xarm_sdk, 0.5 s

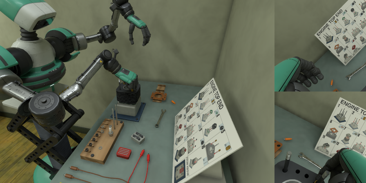R 499 113 180, 4 25 -97, 100 1 5, 0, tips 15 36 124, 16 59 125, 6 44 66, -10 41 58, -21 40 53. L 503 232 394, 0 0 -100, -99 17 0, 52, tips 15 -13 124, 21 -81 126, 4 -81 125, -13 -81 122, -27 -83 109. Base. Camera 730 -597 582, -24 84 -49, 96 27 -1
right.set_servo_cartesian([499.5, 112.9, 180.1, 177.2, -14.3, 91.0])
right.set_gripper_position(3)
right.move_thumb(15.1, 35.8, 124.2)
right.move_index(16.0, 58.5, 125.1)
right.move_middle(6.4, 43.8, 66.3)
right.move_ring(-10.0, 40.9, 58.4)
right.move_little(-21.3, 39.6, 53.1)
left.set_servo_cartesian([503.1, 231.6, 393.9, 179.9, 0.1, -99.8])
left.set_gripper_position(465)
left.move_thumb(15.1, -13.1, 124.3)
left.move_index(21.0, -80.5, 125.7)
left.move_middle(3.7, -80.7, 125.4)
left.move_ring(-12.8, -80.8, 121.5)
left.move_little(-27.5, -82.9, 109.4)
base.move(0.0, 0.0, 0.0)

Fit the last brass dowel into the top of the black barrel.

right.set_servo_cartesian([500.8, 114.2, 181.8, 177.2, -14.3, 91.0])
right.set_gripper_position(0)
right.move_thumb(16.2, 47.8, 120.5)
right.move_index(17.8, 47.9, 121.7)
right.move_middle(6.5, 44.9, 62.9)
right.move_ring(-10.0, 41.3, 56.5)
right.move_little(-21.3, 40.7, 51.3)
left.set_servo_cartesian([503.0, 231.5, 394.0, 179.9, 0.1, -99.8])
left.set_gripper_position(468)
left.move_thumb(15.1, -12.7, 124.3)
left.move_index(20.5, -80.8, 125.7)
left.move_middle(3.7, -80.8, 125.4)
left.move_little(-28.2, -82.7, 109.2)
